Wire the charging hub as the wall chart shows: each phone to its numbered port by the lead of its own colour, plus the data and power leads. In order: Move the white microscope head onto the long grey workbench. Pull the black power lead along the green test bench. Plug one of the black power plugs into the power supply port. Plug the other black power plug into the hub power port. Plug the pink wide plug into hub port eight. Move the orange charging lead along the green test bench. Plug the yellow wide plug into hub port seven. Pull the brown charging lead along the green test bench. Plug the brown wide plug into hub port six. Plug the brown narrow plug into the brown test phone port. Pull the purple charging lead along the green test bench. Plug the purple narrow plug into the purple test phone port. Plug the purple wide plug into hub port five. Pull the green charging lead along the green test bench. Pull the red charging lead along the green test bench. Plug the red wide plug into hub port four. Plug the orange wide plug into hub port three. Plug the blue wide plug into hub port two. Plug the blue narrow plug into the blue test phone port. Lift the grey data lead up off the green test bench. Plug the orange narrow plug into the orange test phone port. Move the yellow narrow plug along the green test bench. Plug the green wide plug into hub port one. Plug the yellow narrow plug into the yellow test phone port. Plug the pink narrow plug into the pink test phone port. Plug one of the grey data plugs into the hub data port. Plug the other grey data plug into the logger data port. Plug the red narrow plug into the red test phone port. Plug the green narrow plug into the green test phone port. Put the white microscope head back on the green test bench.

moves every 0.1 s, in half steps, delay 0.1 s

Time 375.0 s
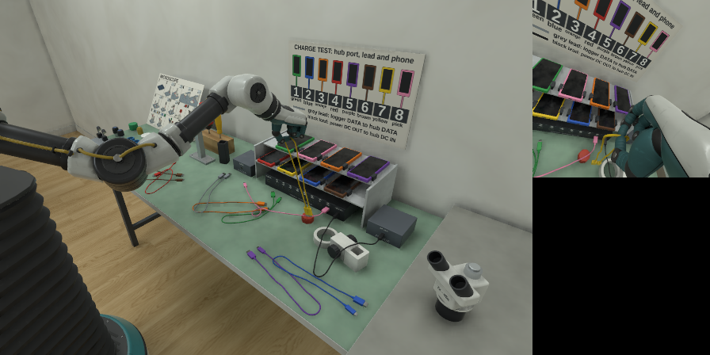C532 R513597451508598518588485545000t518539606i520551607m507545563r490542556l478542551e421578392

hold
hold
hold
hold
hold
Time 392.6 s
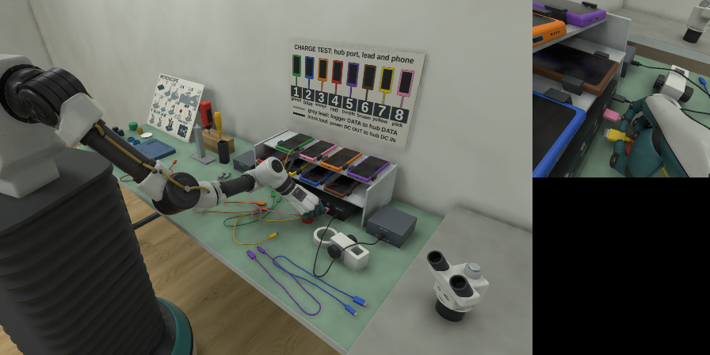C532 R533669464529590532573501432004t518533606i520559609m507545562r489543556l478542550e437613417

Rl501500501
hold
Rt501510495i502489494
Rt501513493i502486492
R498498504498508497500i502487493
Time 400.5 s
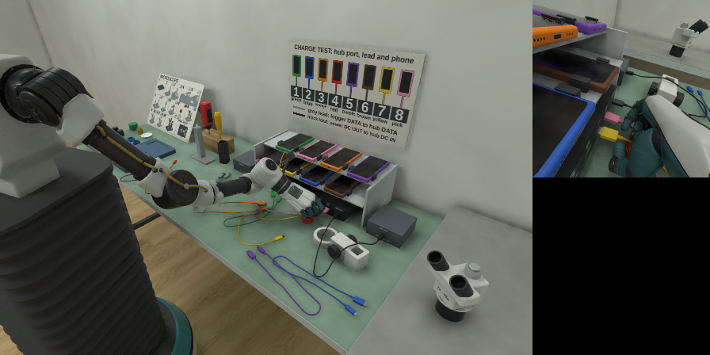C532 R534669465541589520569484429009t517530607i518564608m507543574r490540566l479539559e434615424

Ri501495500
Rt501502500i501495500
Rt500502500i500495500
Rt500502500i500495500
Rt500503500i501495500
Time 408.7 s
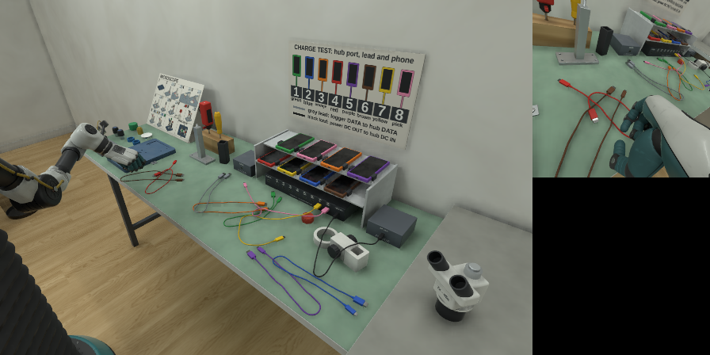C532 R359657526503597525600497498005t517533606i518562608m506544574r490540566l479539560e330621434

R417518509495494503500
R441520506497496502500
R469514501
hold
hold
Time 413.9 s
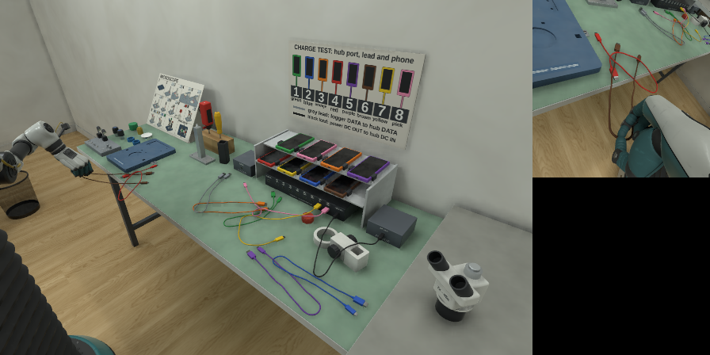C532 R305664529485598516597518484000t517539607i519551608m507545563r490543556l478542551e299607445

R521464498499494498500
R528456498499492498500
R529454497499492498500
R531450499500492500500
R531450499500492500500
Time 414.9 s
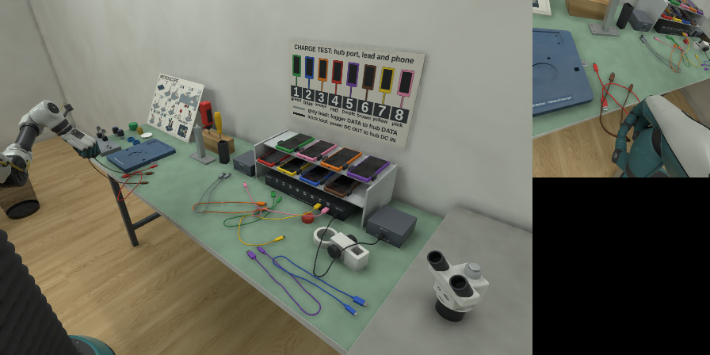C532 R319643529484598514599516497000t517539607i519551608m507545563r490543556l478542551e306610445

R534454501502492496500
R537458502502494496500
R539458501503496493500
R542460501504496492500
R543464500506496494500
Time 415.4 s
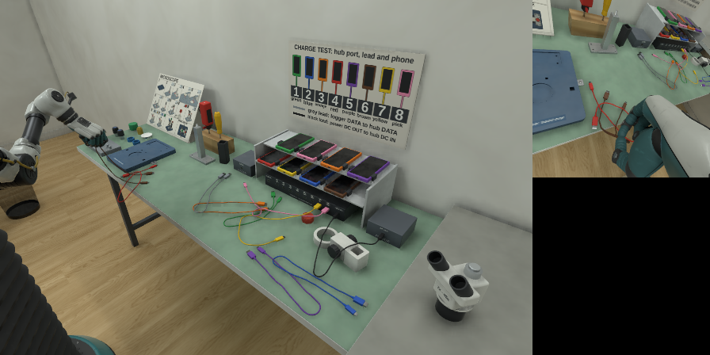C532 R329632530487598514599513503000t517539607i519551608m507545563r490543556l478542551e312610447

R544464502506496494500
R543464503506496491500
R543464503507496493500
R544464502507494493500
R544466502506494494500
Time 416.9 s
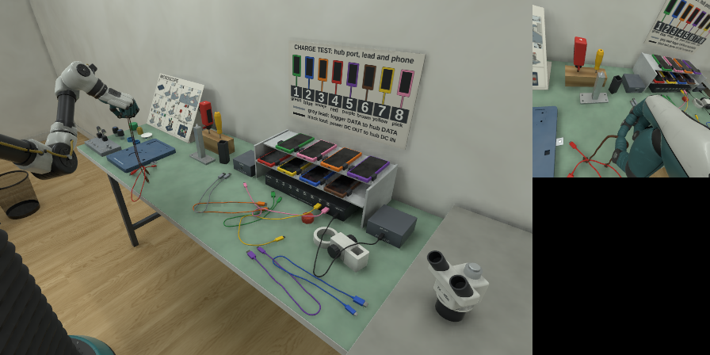C532 R366605535495597525598500520000t517539607i519551608m507545563r490543556l478542551e340606452

R517444501511494502500
R512448499512494504500
R509454499511496502500
R503472498506498501500
R499488498503498501500
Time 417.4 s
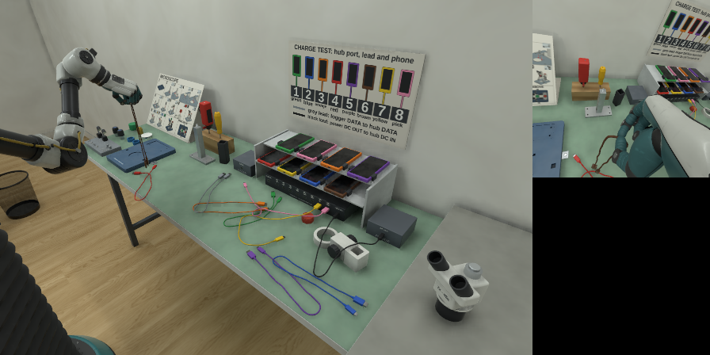C532 R371593536491594534597500525000t517539607i519551608m507545563r490543556l478542551e348602454

hold
hold
hold
hold
hold
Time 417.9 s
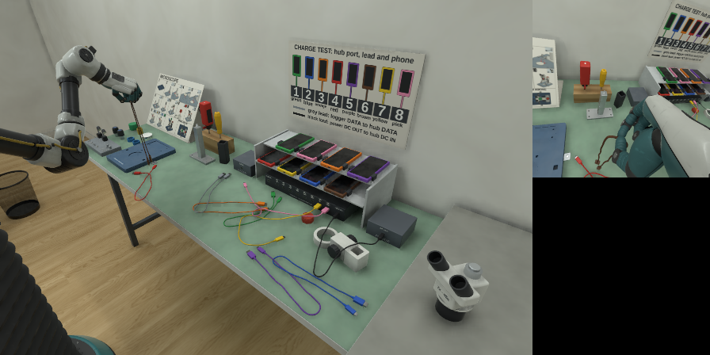C532 R371592536491593535597500526000t517539607i519551608m507545563r490543556l478542551e348602454

hold
hold
hold
hold
R502496496
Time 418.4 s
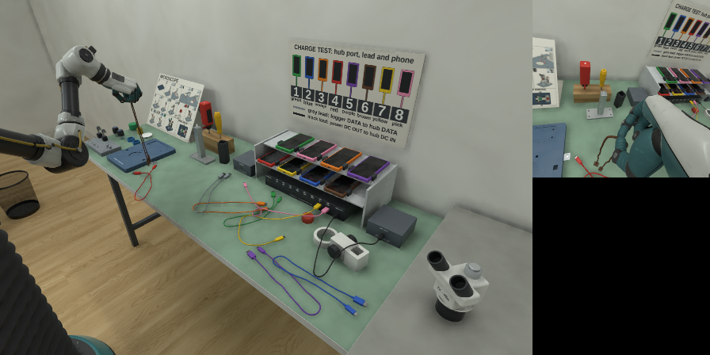C532 R371592536491593535597500526000t517539607i519551608m507545563r490543556l478542551e348602454

R514496493497498499500
R530494487493496497500
R545494482491494497500
R555496478488492496500
R564496477485490496500
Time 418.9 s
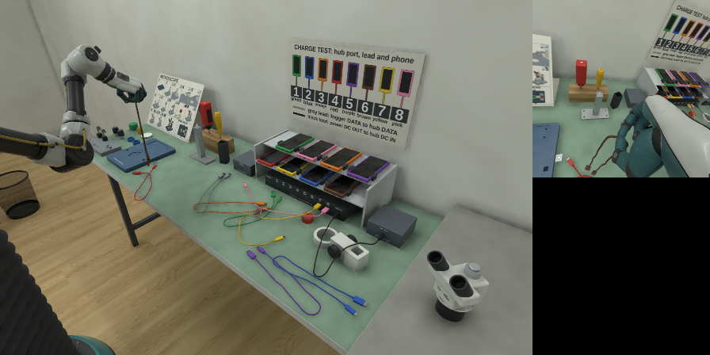C532 R377592534491595530596500529000t517539607i519551608m507545563r490543556l478542551e355600452

R568494476485490496500
R568494476487490494500
R569494473487490494500
R569494473486490493500
R570494475486490493500
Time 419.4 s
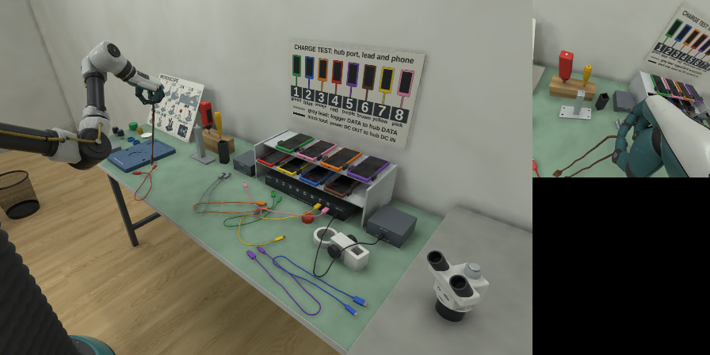C532 R396592528493598517593500538000t517539607i519551608m507545563r490543556l478542551e372594446

R570496475487488494500
R570496475487488494500
R569498478489490495500
R570500480492490496500
R570500480495490496500
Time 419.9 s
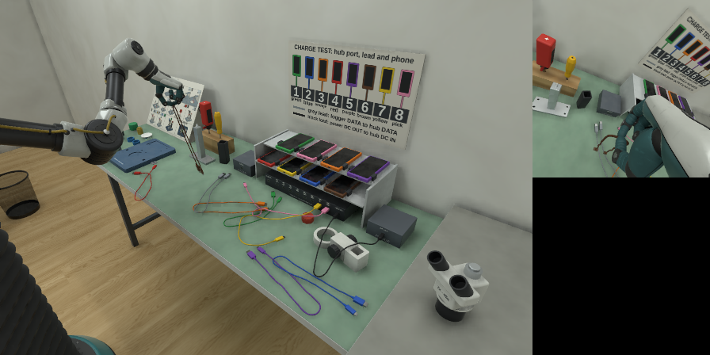C532 R416592521497600503588501547000t517539607i519551608m507545563r490543556l478542551e386585439

R570502480497490495500
R572504481498488497500
R573504483500488500500
R574504482502490499500
R571506484502490499500
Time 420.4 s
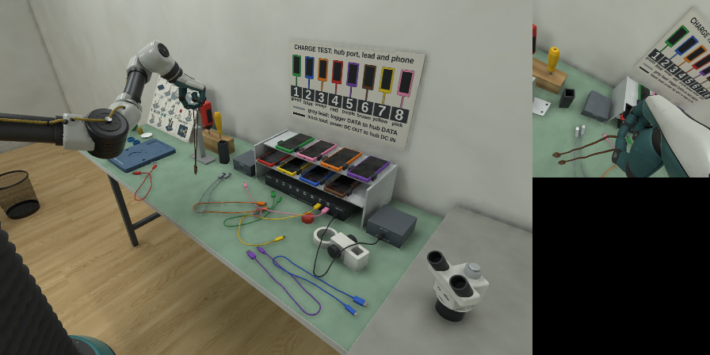C532 R436594517499600499583501556000t517539607i519551608m507545563r490543556l478542551e397575429

R569506485502490499500
R569506485502490499500
R564506484500490500500
R553508486500492500500
R536512488501496504500
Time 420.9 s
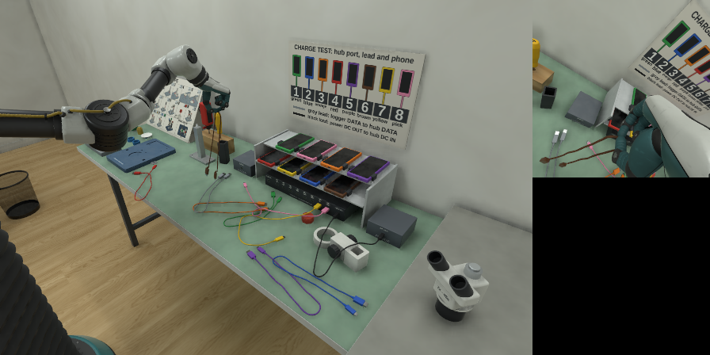C532 R456597513499600500577501564000t517539607i519551608m507545563r490543556l478542551e399570428

R523516487500500507500
R511520488499504510500
R502522489499506510500
R496522491501508512500
R493522490501508512500
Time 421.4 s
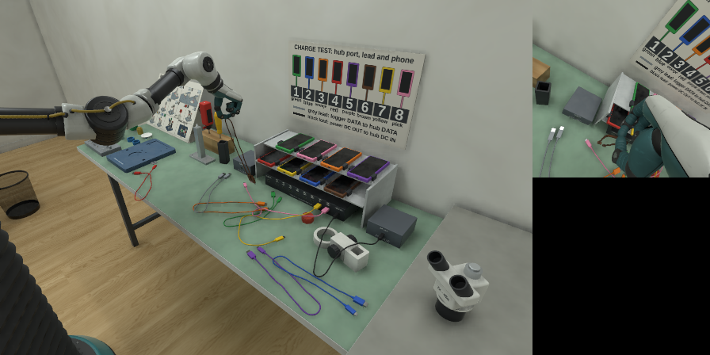C532 R462602511491600500577507563000t517539607i519551608m507545563r490543556l478542551e396570435

R493522490500508514500
R492520491499508513500
R490512492500506507500
hold
hold
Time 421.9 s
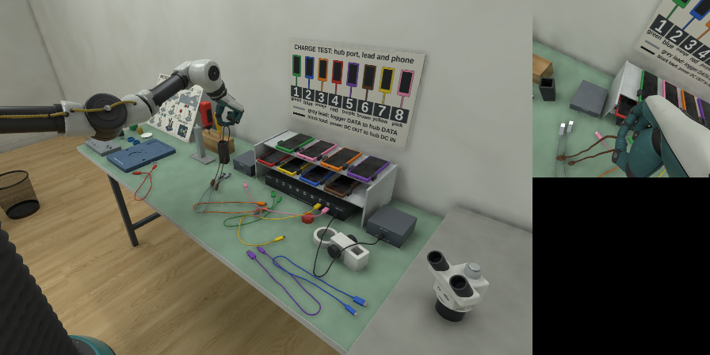C532 R461609510480598500580516558000t517539607i519551608m507545563r490543556l478542551e394569438

hold
hold
hold
hold
R507496486501510490500
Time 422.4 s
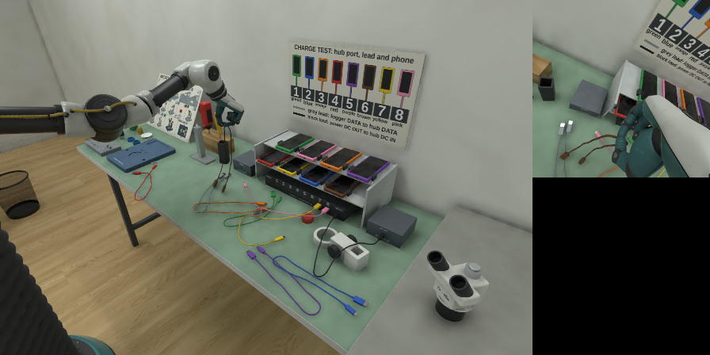C532 R461609510481598501580516558000t517539607i519551608m507545563r490543556l478542551e394569438

R519494478499518481500
R526494471497524478500
R528494470497526478500
R527496468497530485500
R524498467497532492500
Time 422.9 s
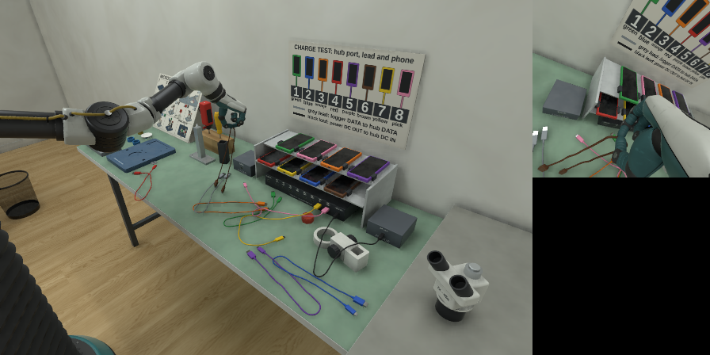C532 R468608505496600501590504544000t517539607i519551608m507545563r490543556l478542551e398572430

R498502472499532496500
R473502474499534496500
R457502476500534493500
R450504478501532490500
R448508479501528483500
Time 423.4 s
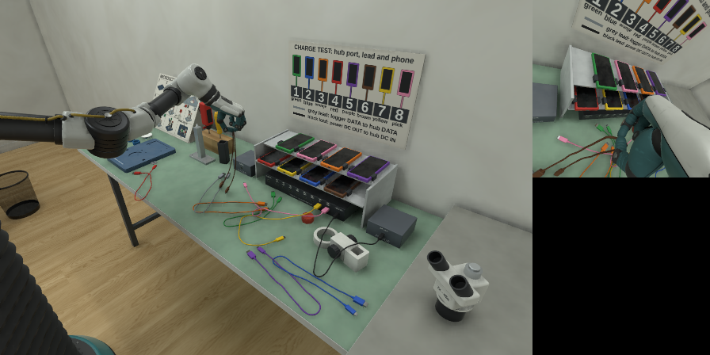C532 R467610499502600501599498514000t517539607i519551608m507545563r490543556l478542551e400573424

R448510479501524476500
R446514476499516469500
R443522473499508467500
R443534468499504469500
R445544464498502472500
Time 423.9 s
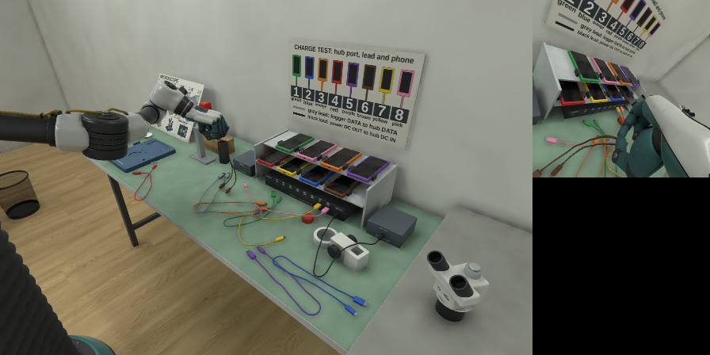C532 R454614494527596499596473495000t517539607i519551608m507545563r490543556l478542551e405570413

R448550465497500478500
R451550466498496482500
R451552466498492489500
R453552466499488496500
R455552468500486500500
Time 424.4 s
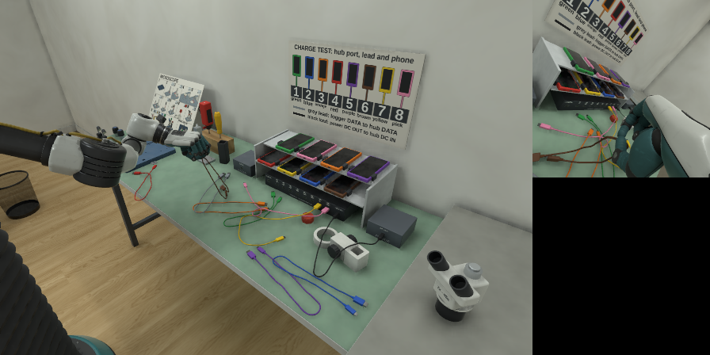C532 R441627485545589499589455498000t517539607i519551608m507545563r490543556l478542551e401584405

R455552468501486504500
R456552469499488510500
R457554471499488513500
R460554472498490516500
R460554472499490517500
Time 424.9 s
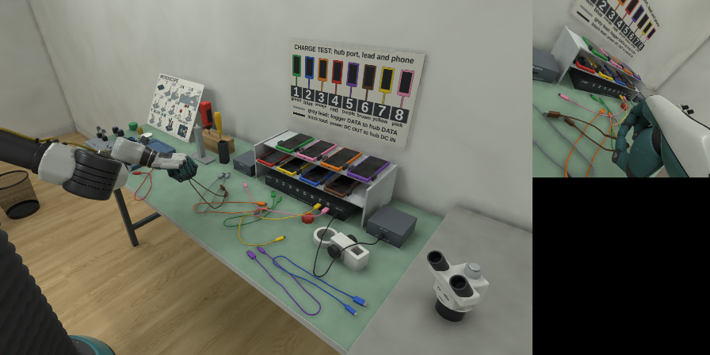C532 R429643476540591504591459509000t517539607i519551608m507545563r490543556l478542551e401586395

R460554472502490521500
R460554472506492520500
R460552472510494522500
R460550472513496523500
R465542476509498521500
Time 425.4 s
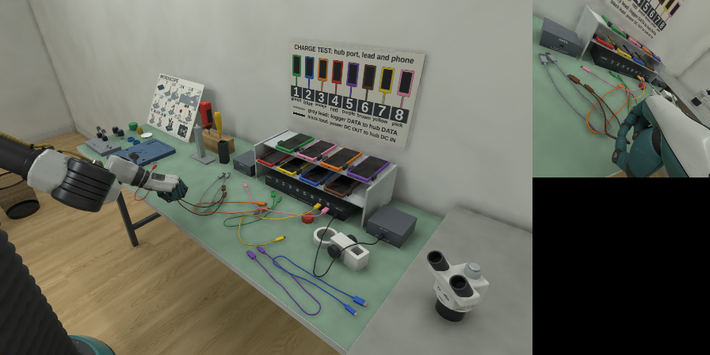C532 R418658468523597511596476515000t517539607i519551608m507545563r490543556l478542551e401586387

R470536479505498518500
R473530482502498518500
R476528482499500520500
R477526484498500518500
R478522486498500516500
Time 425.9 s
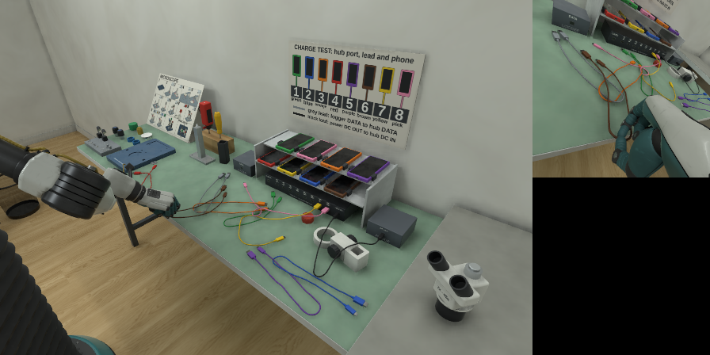C532 R410669463505599515599493515000t517539607i519551608m507545563r490543556l478542551e401586382

R484512491497500509500t501507495i501496495m500500502r499499502l500499501
Rt500497499i499507499m500499505r500499503l500499503
Rt500490501i498515500m500497508r500498508l501498507
Rt500487503i498515501m499499508r500499505l501499504
Rt500491502i499509501
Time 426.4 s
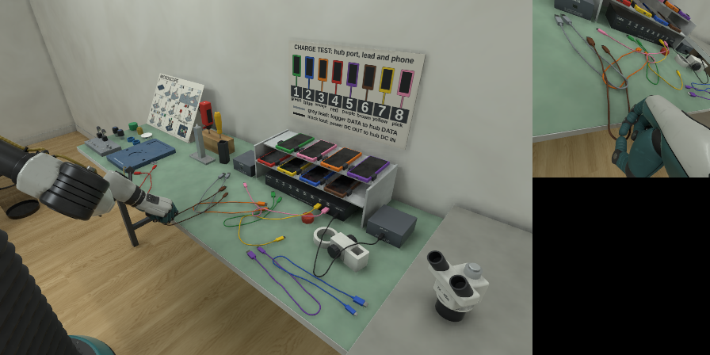C532 R407672460498599514599500515000t517536606i518558607m507543568r490541560l478540555e400586381

Rt500497499m500501504r500500502l500500502
hold
Rm500500501r500500502
Rr500500502l500500501
R498494501
R501482502
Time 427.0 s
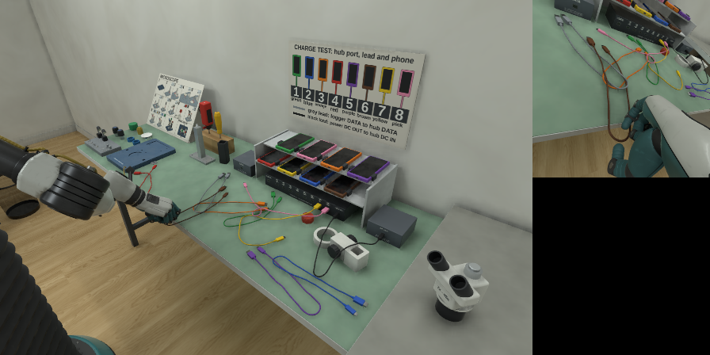C532 R407672460498599514599500515013t517527606i517567608m506543574r490540566l478540559e400586381

R499470503502502499500
R500464507504510495500
R501464512504520492500
R504466517507524488500
R504470517506526487500
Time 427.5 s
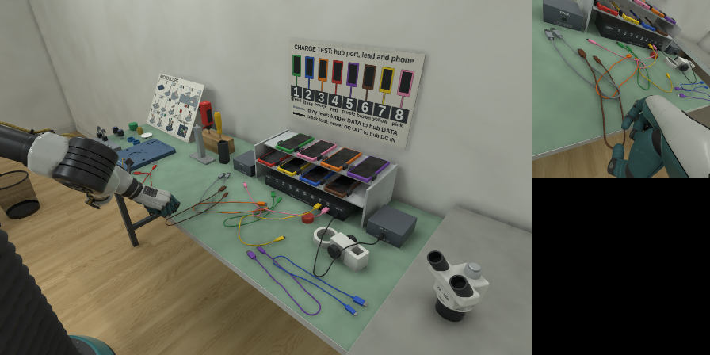C532 R408664463503598517600496506013t517527606i517567608m506543574r490540566l478540559e405576388

R504472517506526487500
R504474517504524488500
R502484511502516492500
hold
hold
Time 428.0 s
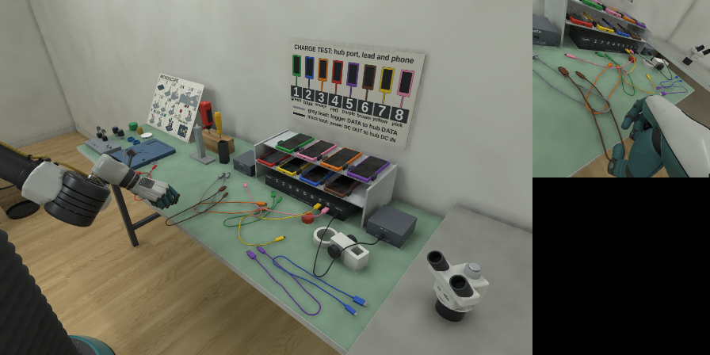C532 R410659466516597519598487486013t517527606i517567608m506543574r490540566l478540559e396593385

hold
hold
hold
R497498502
hold
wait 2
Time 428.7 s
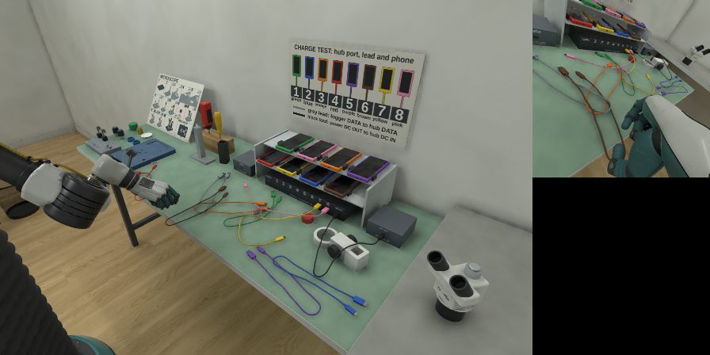C532 R410659466516597519598487486013t517527606i517567608m506543574r490540566l478540559e396595385

B500499500
B499496499
B497492499
B495487499
B494482498
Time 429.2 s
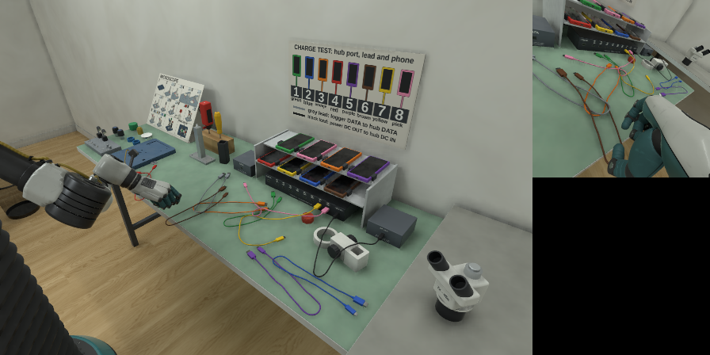C532 R412659466516597519598486486013t517527606i517567608m506543574r490540566l478540559e398595385

B493478497
B491474496
B490471496
B489468496
B488465496
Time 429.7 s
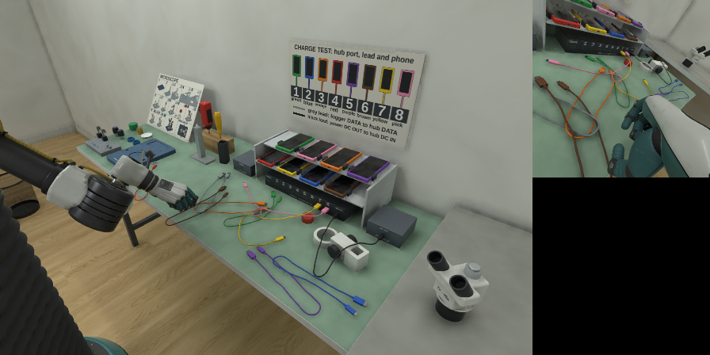C532 R428659462516597518598486485013t517527606i517567608m506543574r490540566l478540559e411594382

B488464495
B487461495
B486460495
B486459495
B486459494
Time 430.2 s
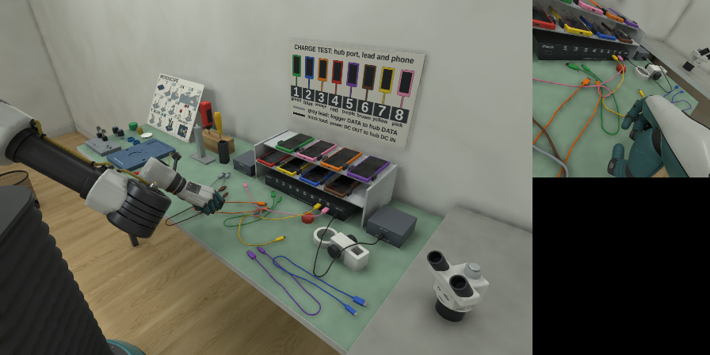C532 R451659457516597518598487483013t517527606i517567608m506543574r490540566l478540559e432595377

B486459494
B487461495
B487461495
B488463495
B488465496
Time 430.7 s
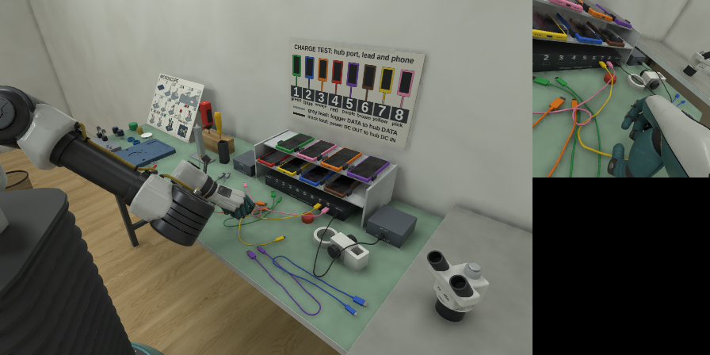C532 R475659450517597518597486481013t517527606i517567608m506543574r490540566l478540559e455595371

B489468496
B490471496
B492475497
B493479497
B494483497
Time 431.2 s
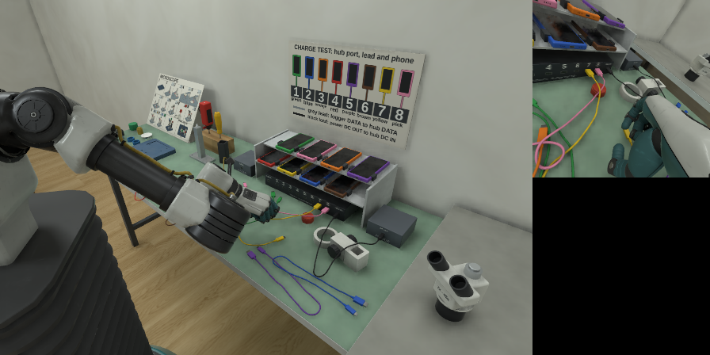C532 R493659445517597518597487480013t517527606i517567608m506543574r490540566l478540559e472595366

B495487498
B497491499
hold
hold
hold
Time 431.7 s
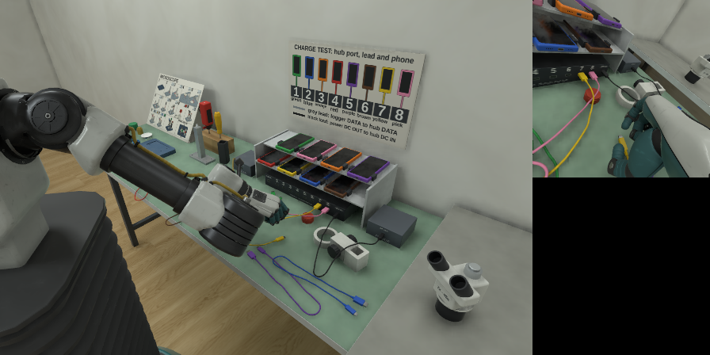C532 R499659444517597518597487479013t517527606i517567608m506543574r490540566l478540559e479595364

hold
hold
R482496519503504501500
R460490541506506501500
R442488560508510502500
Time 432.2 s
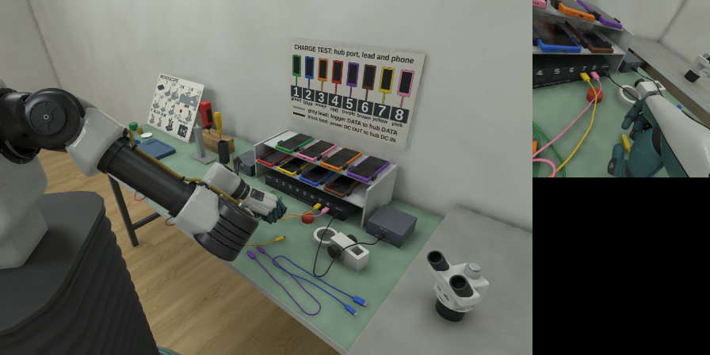C532 R496659446517597519597487477013t517527606i517567608m506543574r490540566l478540559e476598364

R434488570508512502500
R427492575508512502500
R426492576510512501500
R427494575512514499500
R429498571512514499500
